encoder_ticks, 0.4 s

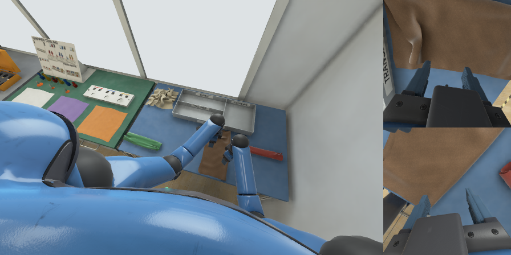R joints -17 1 98 0 -98 -35, 424 -108 74, 0 0 -100, 80 -61 0, 71. L joints -25 19 74 0 -93 -64, 508 12 75, 0 -1 -100, -100 -1 0, 63. Torso joints 806. Base. Camera 95 20 896, 49 15 -86, 29 -96 0
1852,2056,3159,2049,929,1645,71,1761,2264,2889,2053,995,1318,63,806,0,0,2048

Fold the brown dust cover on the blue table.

1860,2098,3103,2046,942,1452,66,1756,2241,2914,2052,992,1321,63,806,0,0,2048
